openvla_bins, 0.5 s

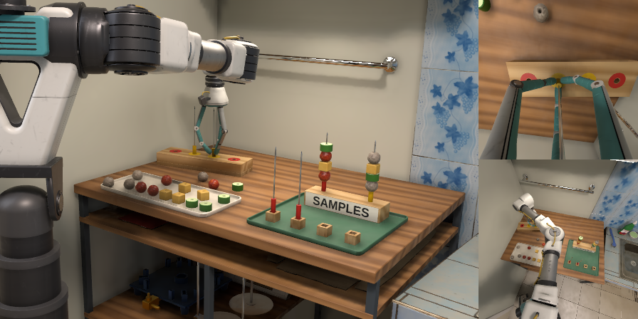R -80 -29 1817, -2 97 26, -58 -22 79, 11, tips 0 -11 199, 11 6 199, -11 6 200. Base. Camera 501, 2 -97 -26

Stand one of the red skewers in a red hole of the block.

128 128 128 128 128 128 45 128 120 128 133 131 128 122 132 128 128 128 128
